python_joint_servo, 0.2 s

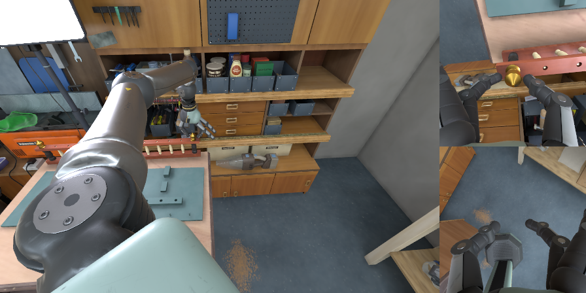R joints 111 46 -113 125 -70 -17 -102, 533 -204 220, 43 -1 -90, -2 -100 0, 40, tips 0 -30 145, 23 102 129, 0 28 147, -23 103 129. L joints 93 65 -108 45 -79 12 22, 493 683 136, 1 0 -100, -65 76 0, 33, tips 0 26 145, 23 -102 130, 0 -25 146, -23 -102 129. Torso joints 935. Base. Head 48 42. Camera 111 64 708, 50 55 -67, 74 -67 0
right.servo_j([1.946, 0.797, -1.976, 2.189, -1.227, -0.300, -1.778])
right.gripper.move(0.040)
right.move_thumb(0.000, -0.030, 0.145)
right.move_index(0.023, 0.102, 0.129)
right.move_middle(0.000, 0.028, 0.147)
right.move_ring(-0.023, 0.103, 0.129)
left.servo_j([1.626, 1.135, -1.888, 0.790, -1.386, 0.204, 0.385])
left.gripper.move(0.033)
left.move_thumb(0.000, 0.026, 0.145)
left.move_index(0.023, -0.102, 0.130)
left.move_middle(0.000, -0.025, 0.146)
left.move_ring(-0.023, -0.102, 0.129)
torso.move(0.935)
base.move(0.000, 0.000, 0.000)
head.move(0.837, 0.734)

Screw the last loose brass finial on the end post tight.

right.servo_j([1.958, 0.799, -1.971, 2.192, -1.235, -0.287, -1.775])
right.move_thumb(0.000, -0.029, 0.145)
right.move_index(0.023, 0.103, 0.129)
right.move_middle(0.000, 0.029, 0.147)
left.servo_j([1.660, 1.135, -1.928, 0.800, -1.389, 0.217, 0.901])
left.move_thumb(0.000, 0.026, 0.144)
left.move_ring(-0.023, -0.102, 0.130)
torso.move(0.929)
